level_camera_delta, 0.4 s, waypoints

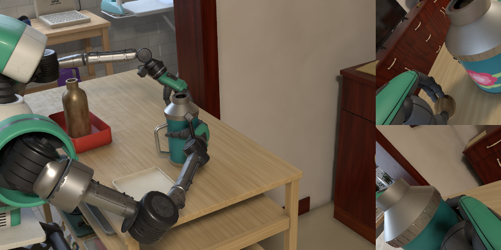R -58 719 1503, -61 21 76, 78 -1 63, 96, tips 15 -10 123, 22 106 124, 4 101 127, -12 101 122, -28 99 105. L -77 713 1641, 1 100 -1, -98 1 19, 23, tips 15 -29 124, 24 -67 125, 6 -67 124, -10 -41 58, -21 -40 53. Base. Camera 834, -3 42 90, 100 6 0

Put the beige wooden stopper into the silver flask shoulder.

R500501500498500500488t497529502i499474505m500486501r500493501l500501500 L500410480500486500486t501488496i499507498m500506498r499499498l500499498 B500500500
